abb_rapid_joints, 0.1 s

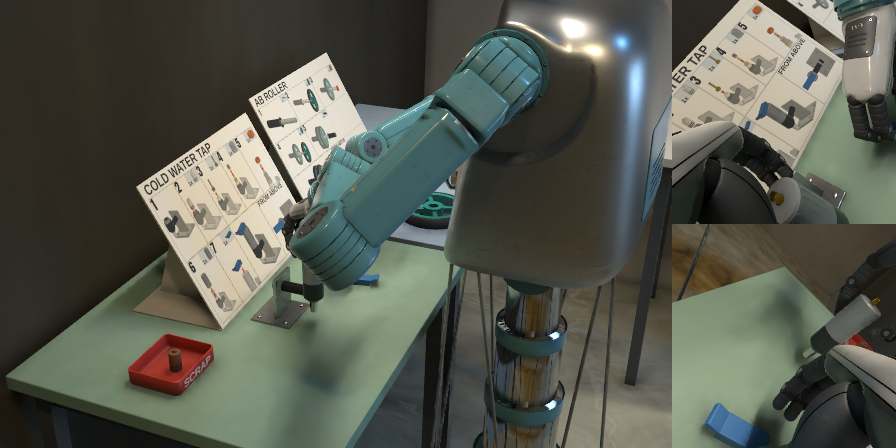R joints 48 26 -81 84 79 -46 -47, 369 -25 50, 0 0 -100, -5 100 0, 37, tips 15 21 125, 21 73 126, 4 72 125. L joints 37 47 -70 124 19 -68 55, 372 134 139, -1 0 -100, -93 36 0, 51, tips 15 -14 124, 22 -80 126, 4 -80 126. Torso joints 479. Base. Camera -300 1354 886, 41 -80 -44, -89 -45 -1
T_ROB_R: MoveAbsJ [47.6,25.8,-81.3,83.6,78.6,-46.1,-47.0], vmax, fine, tool0;
T_ROB_R: g_MoveTo 37.1;
T_ROB_R: Set_thumb [15.2,20.7,124.6];
T_ROB_R: Set_index [21.0,73.0,125.5];
T_ROB_R: Set_middle [4.2,72.5,125.3];
T_ROB_L: MoveAbsJ [36.6,46.9,-69.9,124.4,18.8,-67.5,55.0], vmax, fine, tool0;
T_ROB_L: g_MoveTo 51.3;
T_ROB_L: Set_thumb [15.5,-13.8,124.1];
T_ROB_L: Set_index [21.6,-80.4,125.8];
T_ROB_L: Set_middle [4.0,-79.7,125.7];
Set_torso [478.8];
Set_base [0.0,0.0,0.0];

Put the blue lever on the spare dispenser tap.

T_ROB_R: Set_thumb [14.5,20.5,124.5];
T_ROB_R: Set_index [20.9,73.1,125.5];
T_ROB_R: Set_middle [4.2,72.4,125.3];
T_ROB_L: MoveAbsJ [30.7,36.4,-66.0,124.1,5.2,-91.0,75.5], vmax, fine, tool0;
T_ROB_L: g_MoveTo 45.7;
T_ROB_L: Set_thumb [15.5,-17.8,124.1];
T_ROB_L: Set_index [21.6,-75.4,124.8];
T_ROB_L: Set_middle [4.0,-74.7,124.7];
Set_base [0.1,0.1,0.0];
